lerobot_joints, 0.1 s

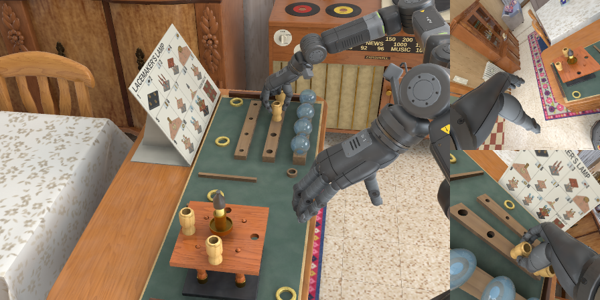R joints 89 99 -107 100 78 -35 15, 372 -562 79, 0 0 -100, 99 -13 0, 25, tips 15 27 124, 24 68 126, 6 67 125, -10 40 60, -21 40 54. L joints 116 59 -67 116 90 -104 57, 378 244 433, 0 0 -100, -100 0 0, 96, tips 15 12 123, 21 -106 124, 4 -106 125, -13 -107 122, -28 -104 102. Torso joints 364. Base. Camera 545 818 994, 0 -79 -61, -100 4 -6
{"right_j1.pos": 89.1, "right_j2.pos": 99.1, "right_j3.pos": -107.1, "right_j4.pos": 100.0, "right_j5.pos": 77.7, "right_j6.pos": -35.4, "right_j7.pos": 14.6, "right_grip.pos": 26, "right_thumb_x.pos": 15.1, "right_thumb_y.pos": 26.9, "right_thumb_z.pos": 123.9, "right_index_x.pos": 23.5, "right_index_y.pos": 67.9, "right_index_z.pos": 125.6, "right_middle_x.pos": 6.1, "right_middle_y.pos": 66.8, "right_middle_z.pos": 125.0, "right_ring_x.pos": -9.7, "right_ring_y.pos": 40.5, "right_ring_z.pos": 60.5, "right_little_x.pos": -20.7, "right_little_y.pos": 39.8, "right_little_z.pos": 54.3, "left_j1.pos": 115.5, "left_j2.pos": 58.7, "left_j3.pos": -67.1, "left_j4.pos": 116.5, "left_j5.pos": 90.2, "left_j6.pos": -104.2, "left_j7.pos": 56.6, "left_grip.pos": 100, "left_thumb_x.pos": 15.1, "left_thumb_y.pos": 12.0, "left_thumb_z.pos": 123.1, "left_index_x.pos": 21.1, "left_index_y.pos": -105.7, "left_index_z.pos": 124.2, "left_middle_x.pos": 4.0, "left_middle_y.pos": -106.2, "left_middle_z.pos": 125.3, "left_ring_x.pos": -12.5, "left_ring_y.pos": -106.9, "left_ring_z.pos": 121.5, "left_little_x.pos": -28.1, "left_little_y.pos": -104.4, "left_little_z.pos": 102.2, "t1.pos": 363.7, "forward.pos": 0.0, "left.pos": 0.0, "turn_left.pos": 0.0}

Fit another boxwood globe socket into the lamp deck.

{"right_j1.pos": 89.6, "right_j2.pos": 99.6, "right_j3.pos": -105.7, "right_j4.pos": 100.6, "right_j5.pos": 78.2, "right_j6.pos": -37.3, "right_j7.pos": 14.1, "right_grip.pos": 11, "right_thumb_x.pos": 15.9, "right_thumb_y.pos": 38.7, "right_thumb_z.pos": 120.8, "right_index_x.pos": 22.7, "right_index_y.pos": 61.2, "right_index_z.pos": 124.2, "right_middle_x.pos": 6.0, "right_middle_y.pos": 60.5, "right_middle_z.pos": 123.0, "right_ring_x.pos": -9.7, "right_ring_y.pos": 41.5, "right_ring_z.pos": 57.5, "right_little_x.pos": -20.7, "right_little_y.pos": 39.8, "right_little_z.pos": 52.3, "left_j1.pos": 115.5, "left_j2.pos": 58.8, "left_j3.pos": -67.1, "left_j4.pos": 116.5, "left_j5.pos": 90.2, "left_j6.pos": -104.2, "left_j7.pos": 56.6, "left_grip.pos": 100, "left_thumb_x.pos": 15.1, "left_thumb_y.pos": 12.0, "left_thumb_z.pos": 123.1, "left_index_x.pos": 21.1, "left_index_y.pos": -105.7, "left_index_z.pos": 124.2, "left_middle_x.pos": 4.0, "left_middle_y.pos": -106.2, "left_middle_z.pos": 125.3, "left_ring_x.pos": -12.5, "left_ring_y.pos": -106.9, "left_ring_z.pos": 121.5, "left_little_x.pos": -28.1, "left_little_y.pos": -104.4, "left_little_z.pos": 102.2, "t1.pos": 363.7, "forward.pos": 0.0, "left.pos": -0.1, "turn_left.pos": 0.0}
